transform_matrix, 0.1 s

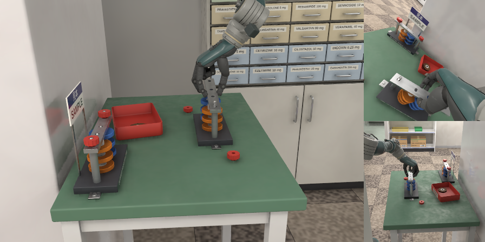R 489 -19 118, -1 0 -100, 99 16 -1, 23, tips 16 27 125, 24 65 125, 6 65 125, -10 43 56, -22 42 51. Camera 452 920 406, 12 -92 -37, -99 -12 -3
matrix: -0.156 0.988 -0.010 0.489 0.988 0.156 0.000 -0.019 0.001 -0.010 -1.000 0.118; gripper: 0.023; thumb: 0.016 0.027 0.125; index: 0.024 0.065 0.125; middle: 0.006 0.065 0.125; ring: -0.010 0.043 0.056; little: -0.022 0.042 0.051

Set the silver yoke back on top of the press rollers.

matrix: -0.156 0.988 -0.010 0.489 0.988 0.156 0.000 -0.020 0.002 -0.009 -1.000 0.116; gripper: 0.008; thumb: 0.017 0.046 0.119; index: 0.023 0.056 0.123; middle: 0.006 0.057 0.122; little: -0.021 0.041 0.051
